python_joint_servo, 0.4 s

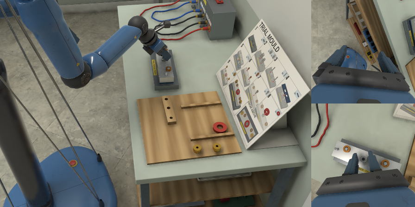R joints -29 7 93 -11 -67 -161, 555 7 90, 56 11 -82, 20 -98 0, 31. L joints 6 -61 143 -2 -52 -147, 200 233 124, 49 7 -87, 55 -80 24, 94. Torso joints 805. Base. Camera 34 -1085 968, 29 66 -69, 92 -40 0
right.servo_j([-0.512, 0.129, 1.620, -0.190, -1.172, -2.808])
right.gripper.move(0.031)
left.servo_j([0.100, -1.060, 2.491, -0.032, -0.916, -2.567])
left.gripper.move(0.094)
torso.move(0.805)
base.move(0.000, 0.000, 0.000)

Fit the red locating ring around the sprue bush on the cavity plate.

right.servo_j([-0.441, 0.097, 1.726, -0.294, -1.258, -2.654])
left.servo_j([0.082, -1.060, 2.491, -0.043, -0.917, -2.545])
